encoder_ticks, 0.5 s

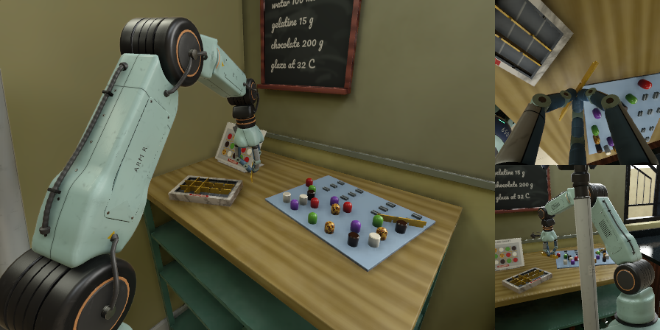R joints -24 24 80 -9 61 76, 521 210 115, 12 -3 -99, 66 -75 10, 1, tips 0 -10 147, 7 4 146, -6 4 146. Torso joints 232. Base. Camera -34 -344 454, 64 67 -39, 71 -70 -3
1774,2325,2963,1941,2743,2915,1,0,-10,147,7,4,146,-6,4,146,232,0,0,2048

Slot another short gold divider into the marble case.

1651,2363,2939,1965,2789,3129,0,0,1,141,-2,-6,140,2,-5,140,232,0,0,2048
